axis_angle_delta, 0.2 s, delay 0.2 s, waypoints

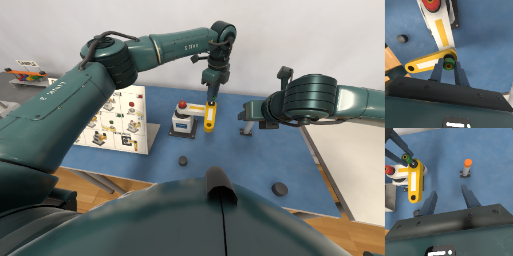R 435 -130 238, 60 9 -79, 14 -99 0, 59. L 554 2 219, 1 1 -100, 87 -50 0, 27. Base. Head 9 49. Camera 106 12 533, 64 10 -76, 16 -99 0

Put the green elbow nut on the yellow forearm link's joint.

right position: 0.0 0.0 0.0
left position: 0.0 -0.1 -0.6; rotation: -0.16 0.98 -0.12 0.5; gripper: 0.0
base: 0.0 -0.1 0.0
